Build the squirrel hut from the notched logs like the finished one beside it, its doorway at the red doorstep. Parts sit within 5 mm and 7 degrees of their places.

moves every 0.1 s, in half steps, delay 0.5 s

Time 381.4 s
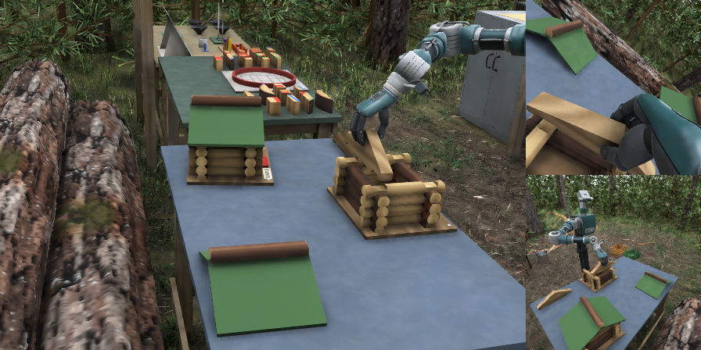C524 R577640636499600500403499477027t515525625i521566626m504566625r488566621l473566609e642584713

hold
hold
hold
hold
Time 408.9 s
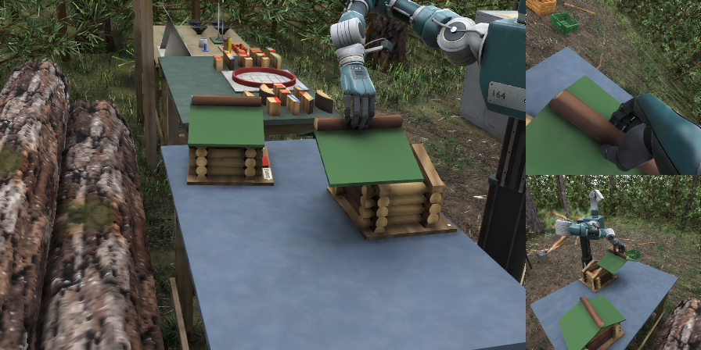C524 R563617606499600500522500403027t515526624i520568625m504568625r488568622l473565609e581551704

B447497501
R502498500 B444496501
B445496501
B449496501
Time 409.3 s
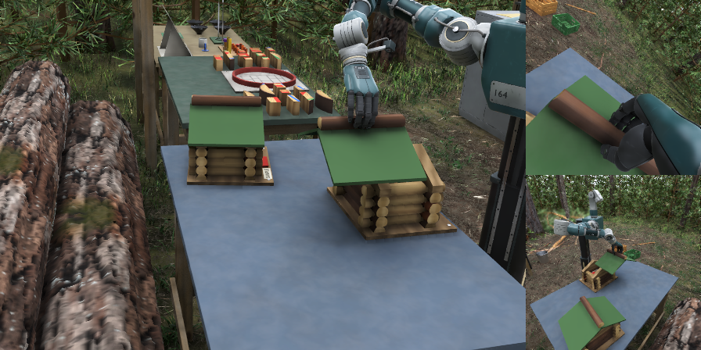C524 R567617610500600500522500403027t515526624i520568625m504568625r488568622l473565609e584551708

B456497500
B465498500
B477498500
B490499501
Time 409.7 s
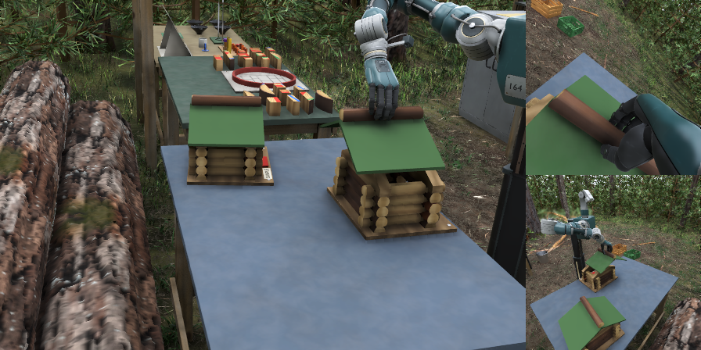C524 R583617628499600500523500403027t515526624i520568625m504568625r488568622l473565609e598551724

Rt499537484
hold
hold
hold
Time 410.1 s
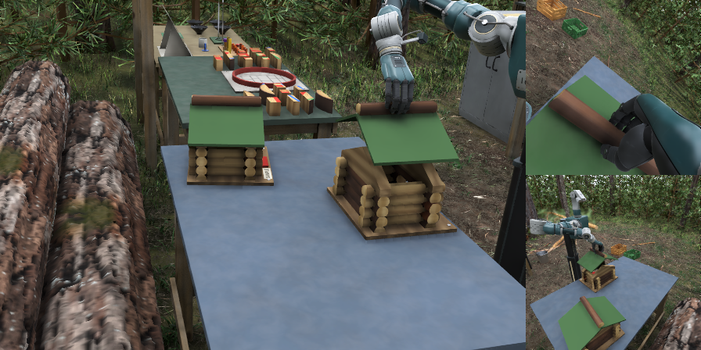C524 R595617642499600499523500403027t515526624i520568625m504568625r488568622l473565609e611551738

hold
hold
hold
hold
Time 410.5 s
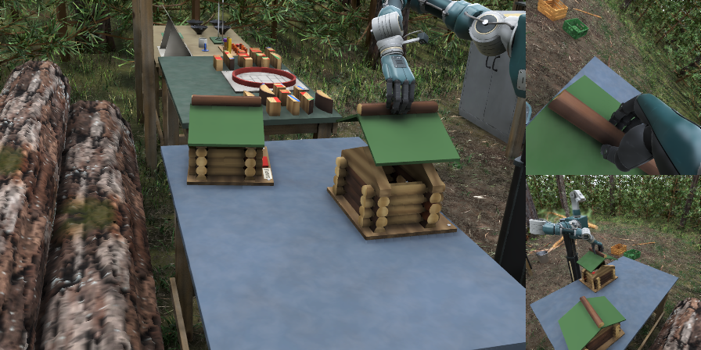C524 R595618641499600500523500403027t515526624i520568625m504568625r488568622l473565609e612551740

R502512498498498502500
R501530496496494502500
R501548496
R502552498498498502500
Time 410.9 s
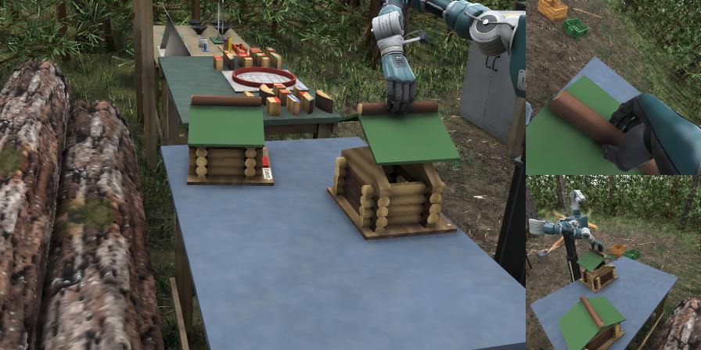C524 R595617642499600500523500403027t515526624i520568625m504568625r488568622l473565609e612551740

R504542500
R504528500
R504518500
R504514500
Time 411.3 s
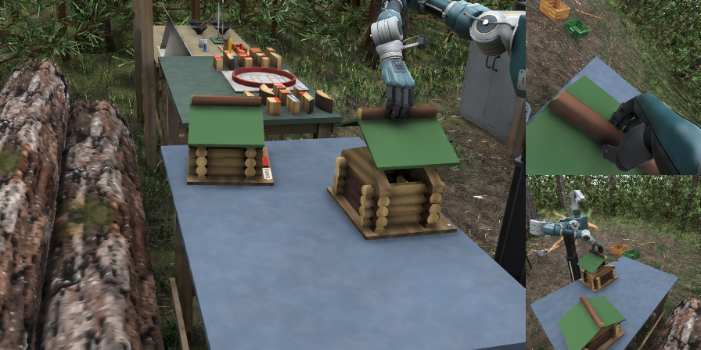C524 R595622641499600498525498403027t515526624i520568625m504568625r488568622l473565609e611552740

R504516498
R504520498
R504520500
R502516500
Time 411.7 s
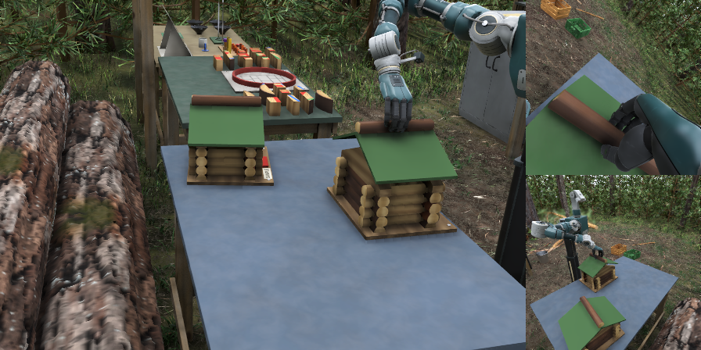C524 R595631641498600498525498403027t515526624i520568625m504568626r488568622l473565609e609555738

R504512500
R504510498
R504506498
R504506500t499528490i500483495m501490496r500494498
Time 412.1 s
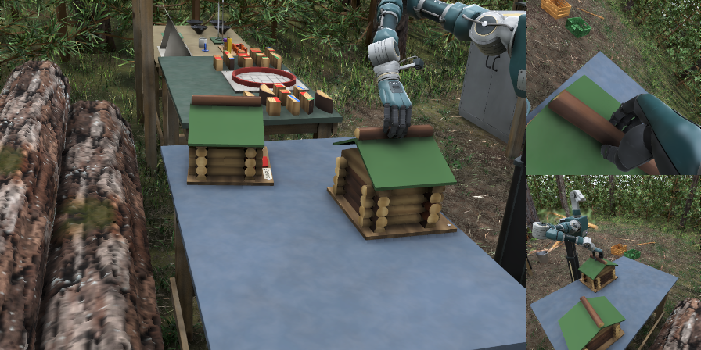C524 R595635641498600498525498403027t515526624i520568625m504568626r488568622l473565609e607557738

R504500500t499510498i500494499m500497499r500498499
Rt500499500i500501500m500501500r500501500l500501500
Ri500502500m500502500r500502500l500502500
Rt500499500i500502500m500502500r500502500l500503500
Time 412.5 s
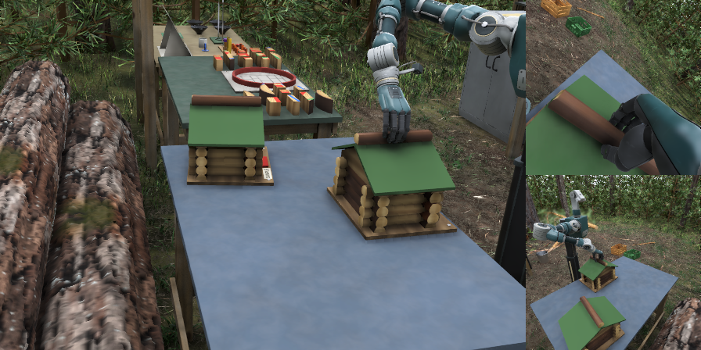C524 R595639641498600498526498403027t515526624i520568625m504568626r488568622l473565609e606558737

Rt500499500i500502500m500502500r500503500l500503500
Rt500495499i500505500m500505500r500505500l500507500
Rt500489499i500510500m500509500r500509500l500513500
Rt500492500i500507500m500507500r500507500
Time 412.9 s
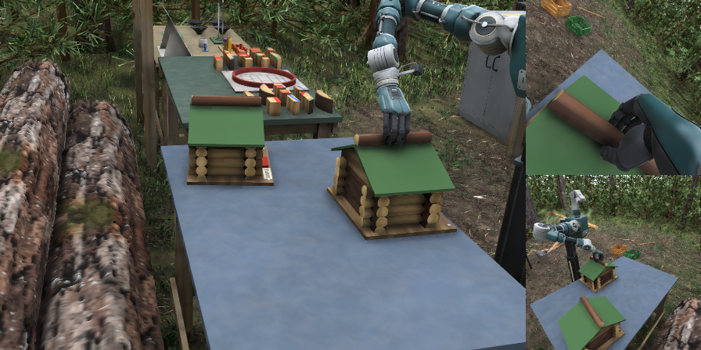C524 R595639641498600498525498403031t515524625i521569626m504569626r488569622l473565609e606559737

Rt500496501r500504500
R502498500
R504486500
R504466500l500501500
R508446501t501495500i500506500m500506500r500506500l500504500
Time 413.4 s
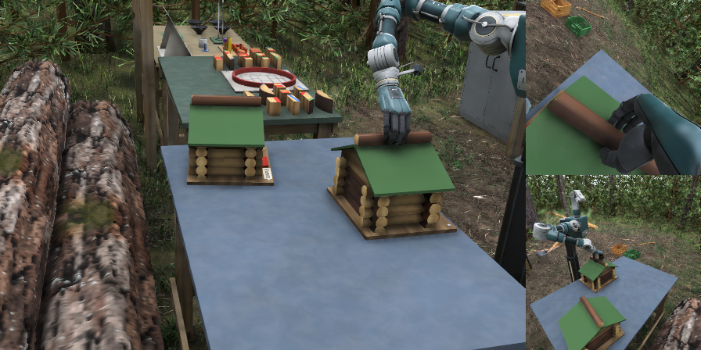C524 R595639641498600498525498403042t515519624i521575626m504575626r487575622l473574609e606558737

R515432504t501489500i500511500m500511500r500511500l500509500
R521428505t500484500i500516500m500516500r500516500l500512498
R525434509t500484500i500515500m500515500r500515500l500512496
R528448511l499509496
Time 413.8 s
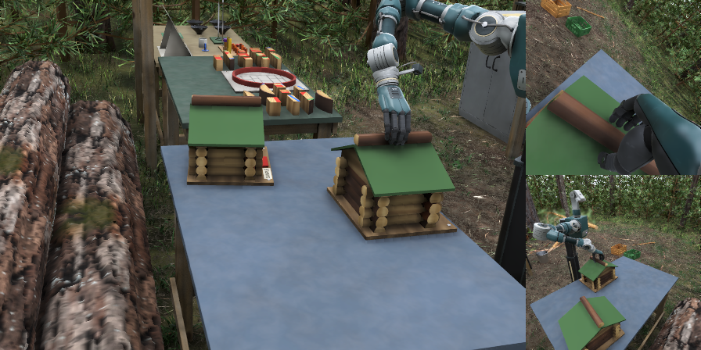C524 R595638641498600498525498403050t514514625i521579626m504579626r487579622l473580609e606558737

R528462511l499507497
R519480508l499506497
R510494503
hold
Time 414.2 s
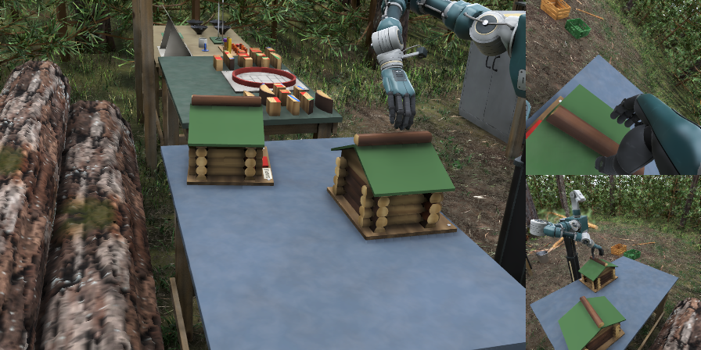C524 R597625642497600497525498403070t515505625i521589626m504589626r487590622l473590609e612552740

R502500498
hold
hold
hold
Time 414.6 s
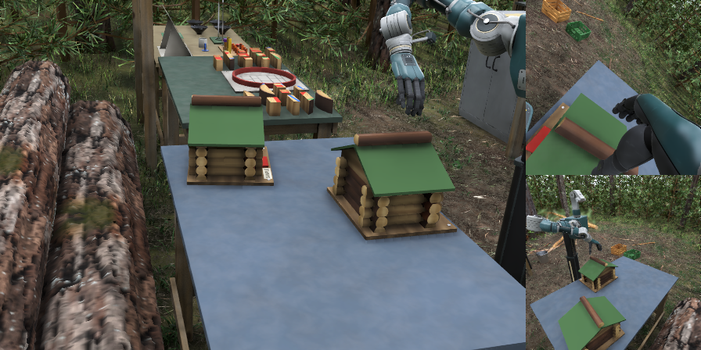C524 R602617645497600498525498403090t515494625i521599626m504599626r487599622l473596606e618546742

R501500496
hold
R500498498
R502498500
hold
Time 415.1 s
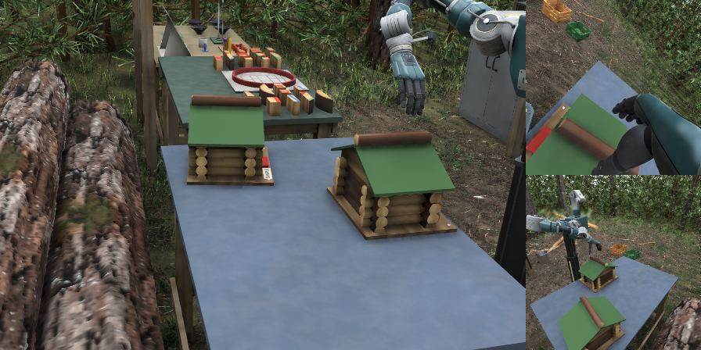C524 R602617645498600498525498403090t515494625i521599626m504599626r487599622l473596606e618546742

hold
hold
R502500498
hold
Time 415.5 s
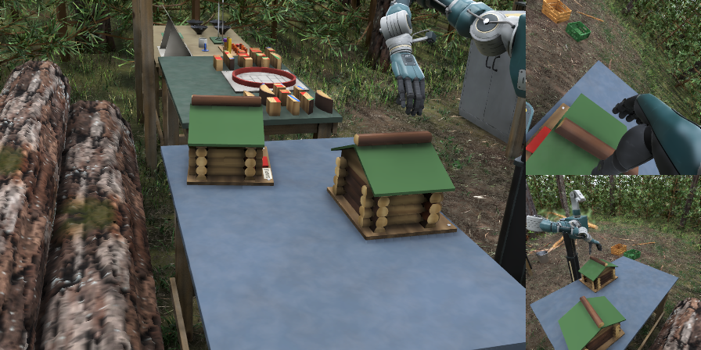C524 R601616645498600498525498403090t515494625i521599626m504599626r487599622l473596606e618546742

hold
hold
hold
hold
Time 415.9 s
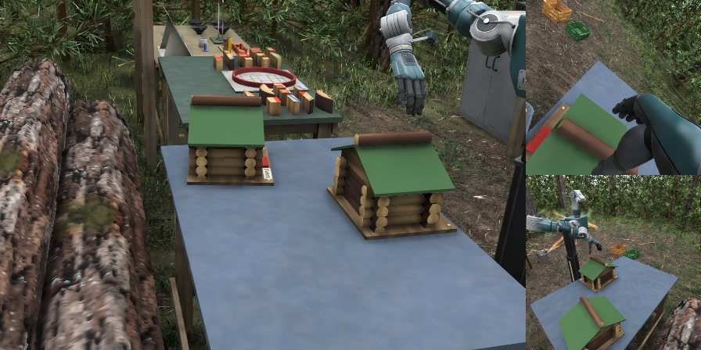C524 R601616645498600498525498403090t515494625i521599626m504599626r487599622l473596606e618546742

hold
hold
hold
hold
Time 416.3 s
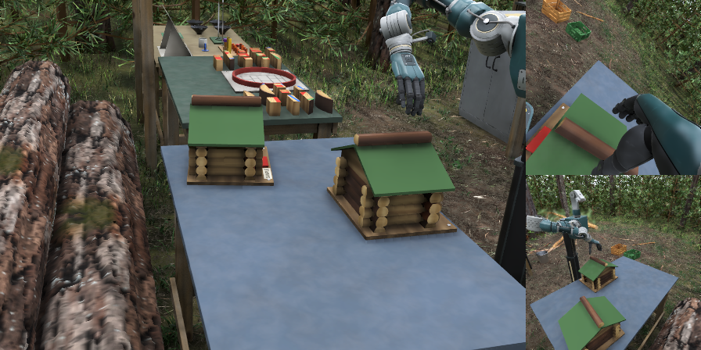C524 R601617645498600498525498403090t515494625i521599626m504599626r487599622l473597606e618546742

done
